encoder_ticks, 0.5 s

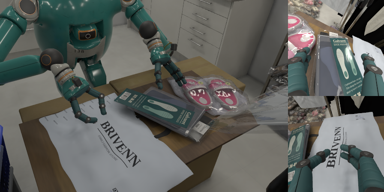R joints 63 58 -27 116 -138 65 -41, 625 -158 83, 72 33 -61, 26 -94 -21, 24, tips 0 -23 144, 12 18 145, -12 18 145. L joints 67 34 -20 119 13 -97 156, 626 144 116, 80 -2 -60, 22 -92 32, 126, tips 0 75 145, 12 -74 147, -12 -74 147. Torso joints 367. Camera 1187 -364 618, -66 45 -60, 53 85 6
2767,2708,1744,3373,483,2789,1580,24,0,-23,144,12,18,145,-12,18,145,2807,2431,1819,3399,2196,943,3820,126,0,75,145,12,-74,147,-12,-74,147,367

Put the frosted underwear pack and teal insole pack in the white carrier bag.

2778,2670,1717,3316,455,2759,1561,30,0,-24,146,12,23,147,-12,23,147,2804,2431,1818,3398,2194,947,3820,126,0,75,145,12,-74,147,-12,-74,147,367
